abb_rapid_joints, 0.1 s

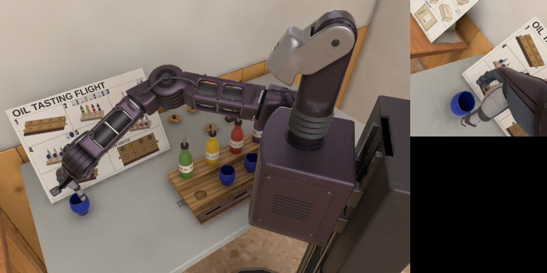R joints 98 -1 -119 69 69 -67 99, 604 59 99, -1 0 -100, 95 -31 0, 67, tips 13 -1 105, 20 79 106, 6 79 105, -8 33 55, -18 33 50. Torso joints 670. Base. Camera 84 435 766, 25 -71 -66, -94 -34 0
MoveAbsJ [98.3,-1.5,-118.8,68.8,69.5,-67.3,98.6], vmax, fine, tool0;
g_MoveTo 66.9;
Set_thumb [12.6,-0.8,105.0];
Set_index [20.0,78.7,105.7];
Set_middle [5.7,78.8,105.0];
Set_ring [-7.9,33.4,55.5];
Set_little [-18.2,33.3,50.1];
Set_torso [670.0];
Set_base [0.0,0.0,0.0];

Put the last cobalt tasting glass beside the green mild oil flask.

MoveAbsJ [94.7,-1.8,-117.2,66.5,65.9,-68.3,99.4], vmax, fine, tool0;
Set_thumb [12.9,-1.3,104.8];
Set_little [-18.1,33.3,50.2];
Set_torso [671.6];
Set_base [0.1,0.1,0.0];
